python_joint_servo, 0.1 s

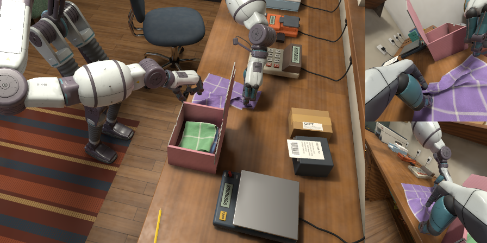R joints 63 58 -66 115 51 -32 14, 629 -131 808, 13 20 -97, 69 69 23, 31, tips 21 22 154, 21 94 155, 9 54 93. L joints 98 23 -101 64 118 -38 -44, 827 -23 781, -7 -8 -99, -37 93 -5, 13, tips 22 -35 153, 23 -81 155, 9 -54 93. Torso joints 477. Base. Camera 1004 -1024 1743, -28 60 -75, 91 42 0
right.servo_j([1.101, 1.015, -1.157, 2.001, 0.893, -0.552, 0.242])
right.gripper.move(0.031)
right.move_thumb(0.021, 0.022, 0.154)
right.move_index(0.021, 0.094, 0.155)
right.move_middle(0.009, 0.054, 0.093)
left.servo_j([1.711, 0.403, -1.759, 1.119, 2.054, -0.663, -0.771])
left.gripper.move(0.013)
left.move_thumb(0.022, -0.035, 0.153)
left.move_index(0.023, -0.081, 0.155)
left.move_middle(0.009, -0.054, 0.093)
torso.move(0.477)
base.move(0.000, 0.000, 0.000)

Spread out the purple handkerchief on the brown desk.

right.servo_j([1.102, 1.016, -1.156, 2.003, 0.893, -0.554, 0.242])
right.gripper.move(0.032)
right.move_index(0.022, 0.094, 0.155)
right.move_middle(0.009, 0.055, 0.092)
left.servo_j([1.735, 0.402, -1.795, 1.131, 2.068, -0.672, -0.756])
left.gripper.move(0.016)
left.move_thumb(0.021, -0.032, 0.153)
left.move_index(0.022, -0.084, 0.155)
left.move_middle(0.009, -0.054, 0.092)
